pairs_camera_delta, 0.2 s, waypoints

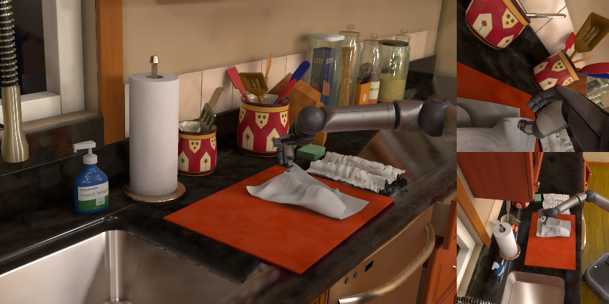R 154 33 1539, -3 88 48, -28 -47 84, 26, tips 13 20 104, 18 59 105, 3 59 106, -10 59 102. Camera 1487, 5 -94 -33

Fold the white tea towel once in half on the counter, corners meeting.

position x=-1 y=-35 z=-6 rotation rx=-0.2 ry=-1.4 rz=-0.2 grip=+4 thumb thumb_x=+0 thumb_y=-4 thumb_z=+0 index index_x=+0 index_y=+4 index_z=+0 middle middle_x=+0 middle_y=+4 middle_z=+0 ring ring_x=+0 ring_y=+4 ring_z=+0
